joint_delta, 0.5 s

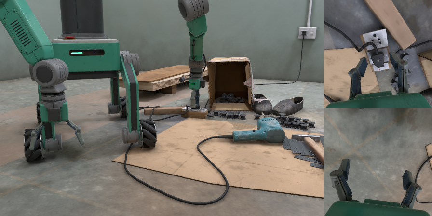R joints 51 -4 36 42 93 29 -116, 384 -112 99, 0 0 -100, 0 100 0, 116. L joints 18 21 -9 61 -32 48 75, -116 537 69, -2 0 -100, -77 64 2, 57. Torso joints 6. Base. Camera 1261 -62 418, -93 28 -24, 29 96 0

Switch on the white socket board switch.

L535513475493500382518500 B500500500
